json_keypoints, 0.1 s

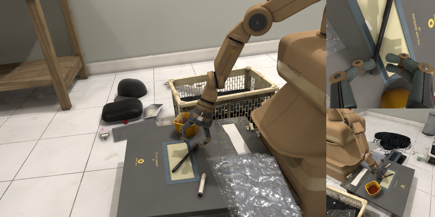R 464 -60 174, 43 22 -87, 88 -31 36, 15, tips 0 -15 108, 10 14 109, -10 14 109. Camera 525 676 708, 2 -89 -46, -99 4 -12
{"arm": {"points": [411.6, -87.3, 279.2, 448.3, -54.9, 168.2, 479.0, -65.8, 180.7], "thumb": [0.0, -15.2, 108.3], "index": [9.7, 14.2, 109.2], "middle": [-9.7, 14.1, 109.5]}}

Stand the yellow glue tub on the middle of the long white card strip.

{"arm": {"points": [410.3, -89.6, 324.3, 434.6, -52.7, 208.4, 489.7, -73.3, 230.5], "thumb": [0.0, -31.2, 108.3], "index": [9.7, 30.2, 109.2], "middle": [-9.7, 30.1, 109.5]}}
